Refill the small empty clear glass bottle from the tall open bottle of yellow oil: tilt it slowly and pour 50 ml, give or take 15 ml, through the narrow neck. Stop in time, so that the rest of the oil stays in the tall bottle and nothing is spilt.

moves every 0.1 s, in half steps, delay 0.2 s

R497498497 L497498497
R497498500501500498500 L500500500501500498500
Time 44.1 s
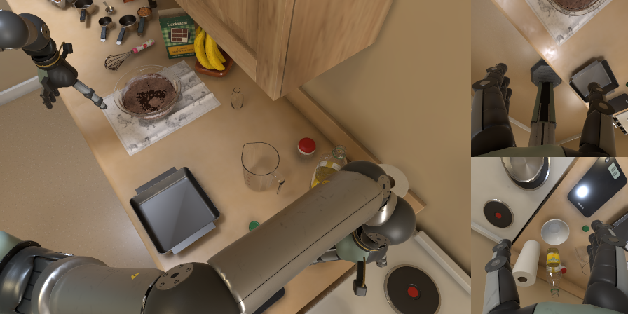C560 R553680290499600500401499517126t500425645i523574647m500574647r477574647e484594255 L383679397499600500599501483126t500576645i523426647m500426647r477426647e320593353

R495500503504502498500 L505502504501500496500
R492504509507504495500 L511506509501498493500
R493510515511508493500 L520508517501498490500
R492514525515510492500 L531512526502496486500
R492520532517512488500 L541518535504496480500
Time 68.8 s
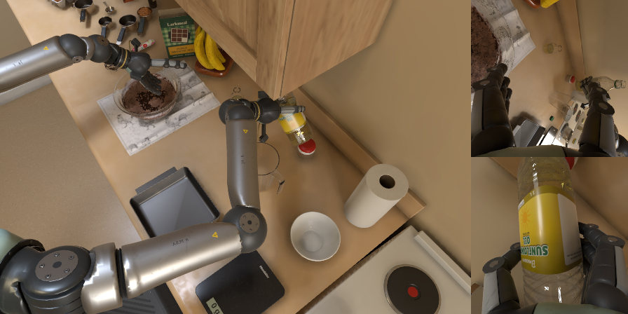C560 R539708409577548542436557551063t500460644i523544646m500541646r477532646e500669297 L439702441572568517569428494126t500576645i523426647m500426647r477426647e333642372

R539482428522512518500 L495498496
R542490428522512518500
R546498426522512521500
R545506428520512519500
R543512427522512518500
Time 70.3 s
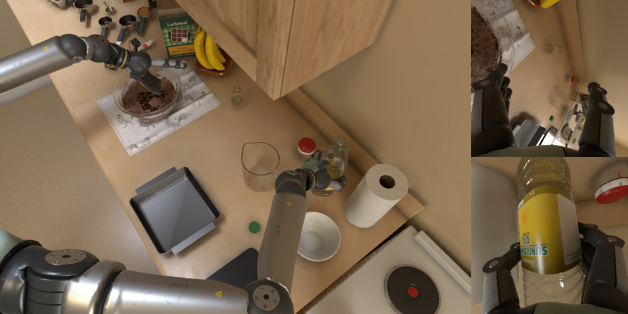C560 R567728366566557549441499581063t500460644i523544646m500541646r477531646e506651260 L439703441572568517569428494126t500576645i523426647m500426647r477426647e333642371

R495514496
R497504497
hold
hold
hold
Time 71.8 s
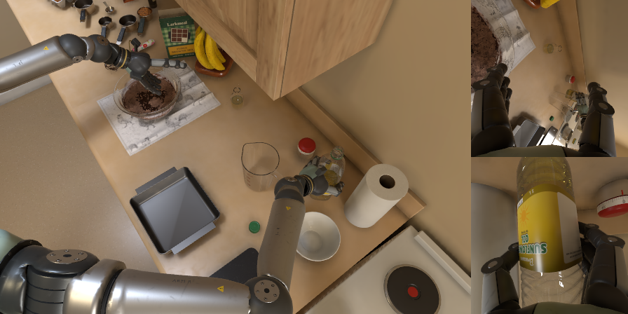C560 R567734366566557549441498581068t500456644i523546647m500543647r477533646e506654262 L439703441572568517569428494126t500576645i523426647m500426647r477426647e333642372

Rt500497500i500503500m500504500r500505500
Rt500494500i500507500m500508500r500514500
Rt500489500i500512501m500513500r500522500
R497498497t500487500i500512500m500512500r500526499
Rt500488500i500511500m500511500r500523498
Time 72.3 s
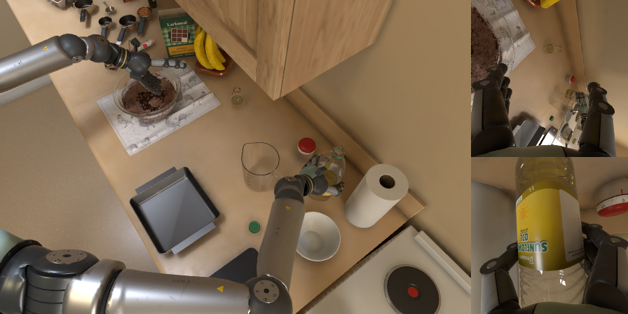C560 R567733366566557549441498581082t500451645i523554646m500550647r477545646e506654262 L439702441572568517569428494126t500576645i523426647m500426647r477426647e333642372

Ri500506500m500506500r500509500
Ri500502500m500502500r500499501
Ri500499500r500495501
Ri500497500r500495501
Ri500497500
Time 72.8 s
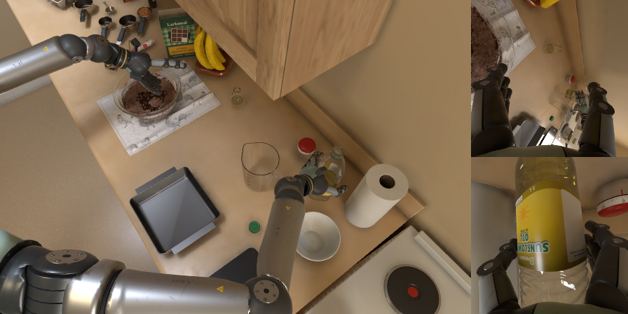C560 R567734366566557549441498581102t500440645i523563647m500560647r477562646e506654262 L439703441572568517569428494126t500576645i523426647m500426647r477426647e333642371

R495496496t500497501i500499500m500502500r500500501
R494492495t500497500r500501500
R488486490t500496500i500503500m500504500r500504500
R482478485
R473470480t500497500i500503500m500503500r500504500
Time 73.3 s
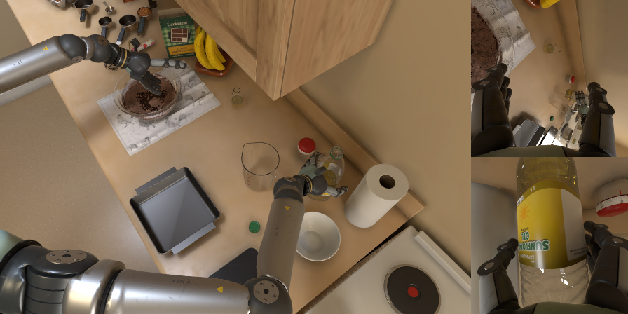C560 R566733365566557549441498581107t500437645i523562647m500562647r477561647e506653261 L439703441572568517569428494126t500576645i523426647m500426647r477426647e333642371

R466462475t500496500i500503500m500503500r500504500
R460454470t500497500i500502500r500502500
R457444467t500496500i500504500m500504500r500504500
R454436464t500498500i500502500m500502500r500501500e490458465
R451432465t500497500i500503500m500503500r500503500
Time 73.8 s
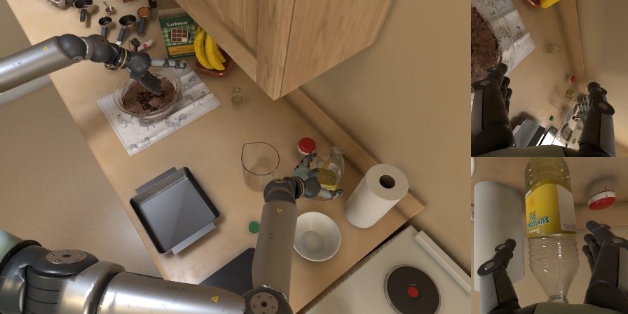C560 R557722358566557549441498581117t500432645i523566647m500567647r477566647e504641254 L439702441572568517569428494126t500576645i523426647m500426647r477426647e333642371

R456436466i500501500m500501500
R463442472t500497500i500502500m500502500r500503500
R471456478
R480472486
R490484494
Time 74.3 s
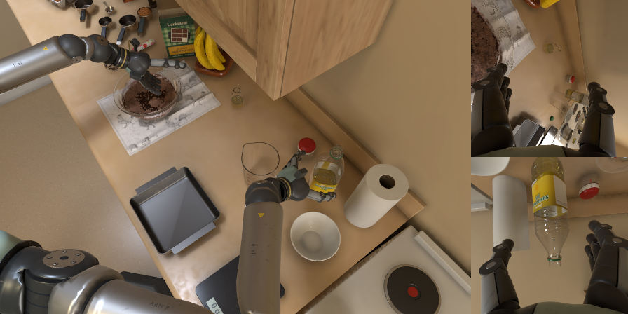C560 R547707350566557549441498581124t500428645i523570646m500570647r477571647e500630244 L439702441572568517569428494126t500576645i523426647m500426647r477426647e333642371

R495492496
hold
hold
hold
hold
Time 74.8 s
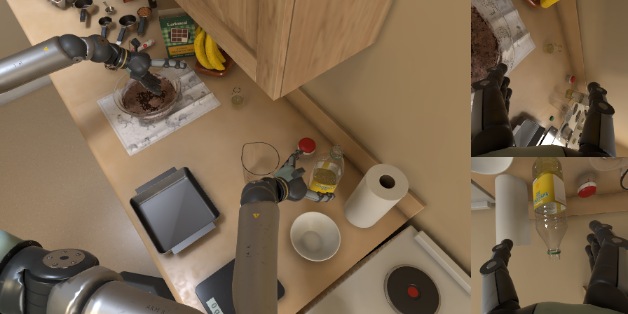C560 R546705350566557549441498581125t500428645i523570646m500570647r477571647e499629243 L439703441572568517569428494126t500576645i523426647m500426647r477426647e333642371

R498498499
R499500502
hold
hold
hold
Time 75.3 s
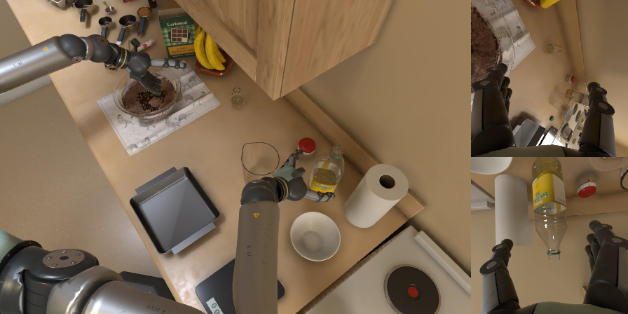C560 R546705350566557549441498581125t500428645i523570646m500570647r477571647e499629243 L439702441572568517569428494126t500576645i523426647m500426647r477426647e333642371

hold
hold
hold
hold
hold
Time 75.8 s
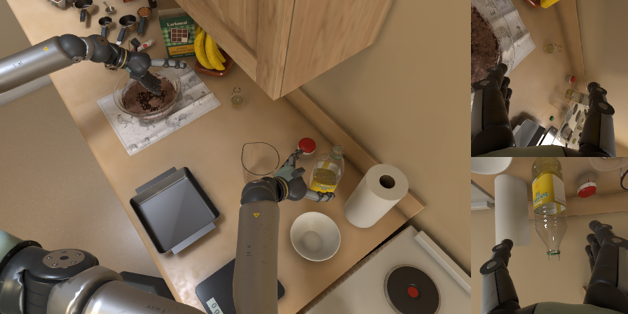C560 R546705350566557549441498581125t500428645i523570646m500570647r477571647e499629243 L439702441572568517569428494126t500576645i523426647m500426647r477426647e333642371

hold
hold
hold
hold
hold
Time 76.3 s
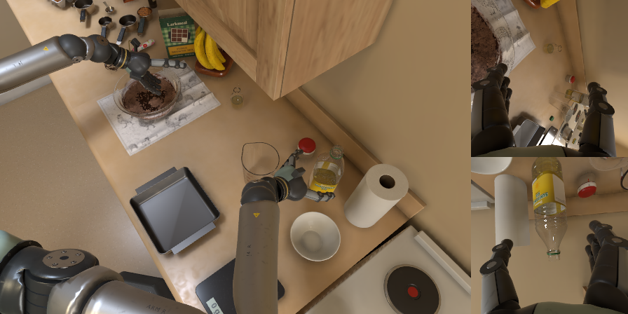C560 R546705350566557549441498581125t500428645i523570646m500570647r477571647e499629243 L439702441572568517569428494126t500576645i523426647m500426647r477426647e333642371

hold
hold
hold
hold
hold
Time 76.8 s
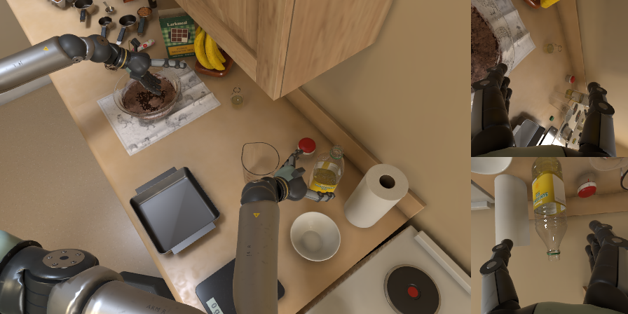C560 R546705350566557549441498581125t500428645i523570646m500570647r477571647e499629243 L439702441572568517569428494126t500576645i523426647m500426647r477426647e333642371

done
